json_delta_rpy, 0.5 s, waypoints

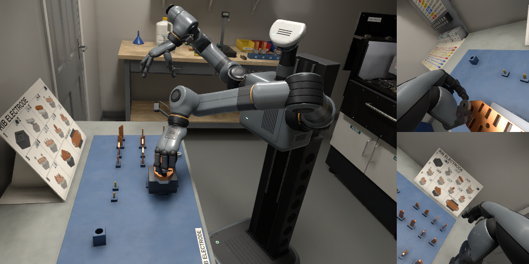R 452 -282 305, 0 0 -100, 95 -30 0, 96, tips 17 -13 122, 29 106 123, 6 107 125, -18 107 121. L 595 92 126, -1 0 -100, -72 -69 0, 9, tips 17 -28 124, 25 -62 124, 6 -43 72, -13 -41 64. Base. Camera 938 780 650, -49 -74 -45, -85 51 9

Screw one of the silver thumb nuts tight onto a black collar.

{"right": {"position": {"x": 1.1, "y": 1.4, "z": 0.3}, "rotation": {"roll": -0.1, "pitch": 0.0, "yaw": 0.0}}, "left": {"position": {"x": 4.3, "y": 1.0, "z": -1.0}, "rotation": {"roll": -0.6, "pitch": -0.1, "yaw": -63.5}, "grip": 0.00, "thumb": {"thumb_x": 0.0, "thumb_y": -11.0, "thumb_z": -3.0}, "index": {"index_x": -1.0, "index_y": 6.7, "index_z": -2.1}, "middle": {"middle_x": 0.0, "middle_y": -0.1, "middle_z": -5.0}, "ring": {"ring_x": 0.0, "ring_y": 0.0, "ring_z": -4.8}}}
